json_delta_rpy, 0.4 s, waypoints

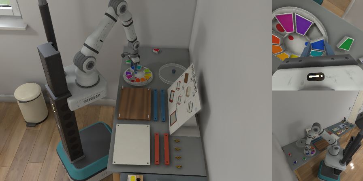R 486 78 31, 1 0 -100, 11 99 0, 46. Base. Camera -451 -1340 1414, 41 60 -69, 83 -55 1

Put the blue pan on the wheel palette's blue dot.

{"arm": {"position": {"x": 0.1, "y": 0.0, "z": -0.2}, "grip": 0.56}, "base": {"forward": -0.3, "left": 0.0, "turn_left": 0.0}}
